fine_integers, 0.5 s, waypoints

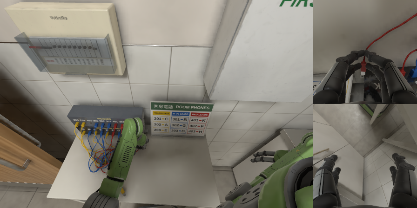R 243 -562 980, 0 0 -100, 77 64 0, 126, tips 18 -74 147, 18 74 147, -18 74 147, -18 -74 147. L 472 49 886, 12 -4 -99, 27 96 0, 0, tips 18 3 146, 18 -6 148, -18 -15 146, -18 9 146. Base. Camera 111 -11 1651, 66 -7 -75, -11 -99 0
24254,-56198,98022,13305,28439,43,12610,1843,-7384,14667,1842,7366,14673,-1842,7366,14673,-1842,-7366,14673,47152,4885,88551,4174,29845,-286,0,1842,292,14632,1842,-589,14761,-1842,-1494,14595,-1842,906,14584,0,0,0

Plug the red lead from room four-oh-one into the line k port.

24220,-56085,98088,13225,28481,70,12610,1843,-7381,14668,1842,7362,14675,-1842,7362,14674,-1842,-7362,14674,49488,7380,88052,1639,29943,-124,0,1842,-2784,12485,1842,3912,11173,-1842,2810,11728,-1842,-3314,11518,26,-2,-7
